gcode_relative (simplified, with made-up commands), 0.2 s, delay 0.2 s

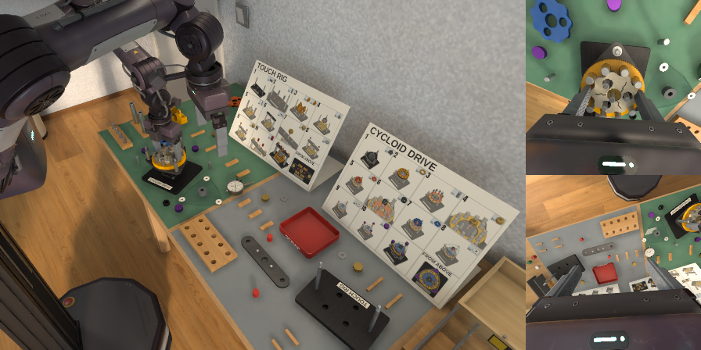R 485 -243 399, 0 0 -100, 0 100 0, 110. L 443 116 100, 0 1 -100, 56 -83 0, 74. Base. Camera 300 -854 869, 33 65 -68, 89 -45 0

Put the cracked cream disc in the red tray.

T2 G91 G1 X0.1 Y0.4 Z17.3 A0.0 B0.0 C0.0 S64.7
